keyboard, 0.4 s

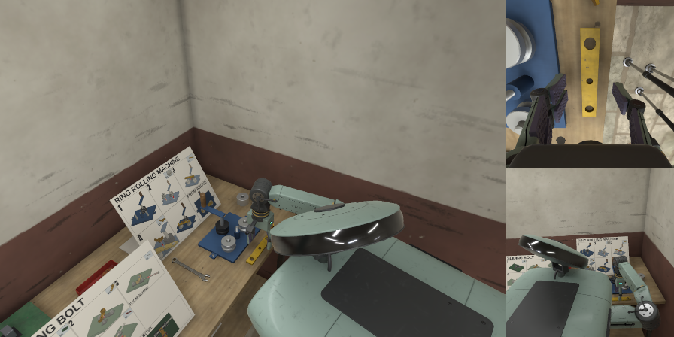R 32 945 877, 0 100 0, 86 0 -51, 67. Base. Camera 1843, 0 57 82, 100 0 0

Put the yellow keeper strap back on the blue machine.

> f25 s1 x23
